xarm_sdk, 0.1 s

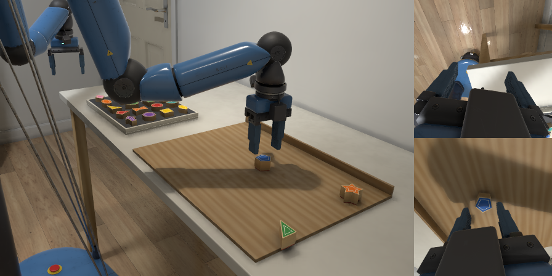R 401 -472 67, 0 1 -100, -96 29 0, 52. L 355 447 68, 0 0 -100, 87 -50 0, 94. Base. Camera -286 -997 462, 63 66 -41, 73 -68 2
right.set_servo_cartesian([401.4, -471.7, 66.8, 179.7, 0.3, -107.1])
right.set_gripper_position(468)
left.set_servo_cartesian([355.4, 446.7, 68.5, 179.9, 0.0, 60.2])
left.set_gripper_position(850)
base.move(0.0, 0.0, 0.0)

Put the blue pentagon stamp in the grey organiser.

right.set_servo_cartesian([401.6, -474.4, 65.8, 179.8, 0.0, -107.0])
left.set_servo_cartesian([355.3, 447.0, 68.3, 179.9, 0.0, 60.2])
base.move(0.2, 0.1, 0.0)
